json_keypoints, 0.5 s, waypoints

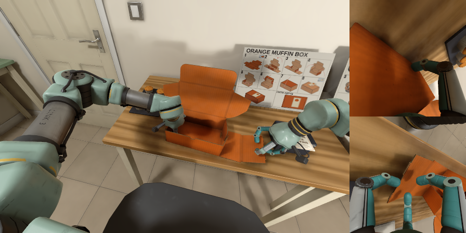R 497 -232 35, 4 38 -92, 10 92 38, 38, tips 0 -25 130, 24 14 133, -24 14 133. L 564 133 16, 50 6 -87, 17 97 16, 5, tips 0 16 132, 4 -6 132, -7 -5 132. Base. Head 14 44. Camera 98 17 525, 70 18 -69, 24 -97 0
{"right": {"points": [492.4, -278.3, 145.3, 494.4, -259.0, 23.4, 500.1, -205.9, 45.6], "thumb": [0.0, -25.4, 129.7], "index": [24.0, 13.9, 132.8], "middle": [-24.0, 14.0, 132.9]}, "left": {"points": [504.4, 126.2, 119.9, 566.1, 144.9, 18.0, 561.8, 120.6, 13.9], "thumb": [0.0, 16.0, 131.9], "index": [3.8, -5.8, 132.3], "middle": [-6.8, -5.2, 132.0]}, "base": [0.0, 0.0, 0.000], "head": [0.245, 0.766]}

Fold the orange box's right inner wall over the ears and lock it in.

{"right": {"points": [494.2, -284.5, 164.6, 499.6, -232.0, 53.5, 504.0, -189.4, 87.1], "thumb": [0.0, -20.7, 132.2], "index": [24.2, 14.1, 132.9], "middle": [-23.8, 14.2, 132.8]}, "left": {"points": [501.8, 123.9, 94.1, 568.3, 147.7, -3.9, 564.7, 121.7, -9.0], "thumb": [0.0, 0.8, 120.8], "index": [-15.7, 8.5, 111.1], "middle": [14.0, 8.1, 111.8]}, "base": [0.0, 0.1, 0.000]}
